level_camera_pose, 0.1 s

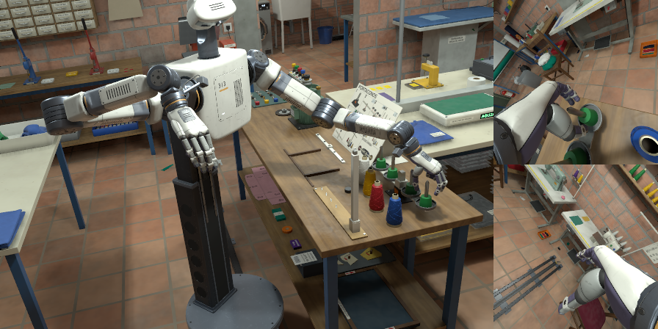R -170 500 1084, 0 100 0, 59 0 -81, 96, tips 15 -12 123, 21 106 124, 4 106 125, -13 107 122, -28 104 102. L 556 857 1429, 1 100 0, -85 1 53, 51, tips 15 -13 125, 24 -79 125, 7 -79 125, -10 -42 58, -22 -41 52. Base. Camera 976, -4 44 90, 100 10 0
R458625521500600500559500419096t500500500i500500500m500500500r500500500l500500500 L639714607501600500415501553051t500500500i500500500m500500500r500500500l500500500 B500500500

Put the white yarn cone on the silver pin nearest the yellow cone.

L639702608501600500416501554054t500501500i500497500m500498500r500503505l501502506
